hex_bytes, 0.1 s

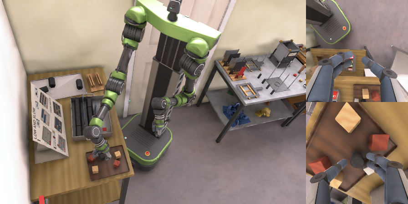R -101 1438 731, 0 100 0, -90 0 44, 45, tips 0 -32 145, 12 30 147, -12 31 147. L 239 1373 905, 0 100 0, 26 0 -96, 21, tips 0 20 146, 12 -18 146, -12 -19 147. Base. Camera 1484, 12 76 64, 99 -16 0

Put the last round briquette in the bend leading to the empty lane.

800800800800800800A39800800800800800800800800800800800800800800800D64800800800800800800800800800800800800
